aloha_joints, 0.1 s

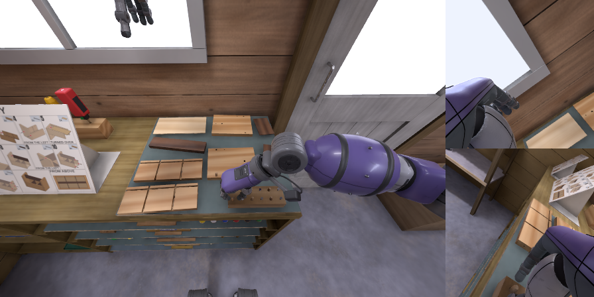R joints 83 49 -80 125 77 -54 -20, 344 -34 64, 0 0 -100, -2 100 0, 9, tips 15 30 124, 15 63 125, 7 43 74, -10 40 66. L joints 119 34 -46 91 61 -112 41, 555 176 441, 0 0 -100, -100 0 0, 96, tips 15 12 123, 21 -106 124, 4 -106 125, -13 -107 122. Torso joints 442. Base. Head 0 49. Camera 160 0 502, 66 0 -76, 0 -100 0
[2.071, 0.590, -0.794, 1.591, 1.068, -1.956, 0.711, 1.00, 0.015, 0.012, 0.123, 0.021, -0.106, 0.124, 0.004, -0.106, 0.125, -0.013, -0.107, 0.122, 1.457, 0.853, -1.405, 2.183, 1.344, -0.949, -0.355, 0.09, 0.015, 0.030, 0.124, 0.015, 0.063, 0.125, 0.007, 0.043, 0.074, -0.010, 0.040, 0.066, 0.442, 0.000, 0.000, 0.000, 0.000, 0.856]

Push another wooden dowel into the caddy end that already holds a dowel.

[2.071, 0.590, -0.794, 1.591, 1.068, -1.956, 0.711, 1.00, 0.015, 0.012, 0.123, 0.021, -0.106, 0.124, 0.004, -0.106, 0.125, -0.013, -0.107, 0.122, 1.447, 0.849, -1.409, 2.171, 1.337, -0.940, -0.365, 0.09, 0.015, 0.030, 0.124, 0.015, 0.063, 0.125, 0.006, 0.044, 0.074, -0.010, 0.040, 0.065, 0.442, 0.000, 0.000, 0.000, 0.000, 0.855]
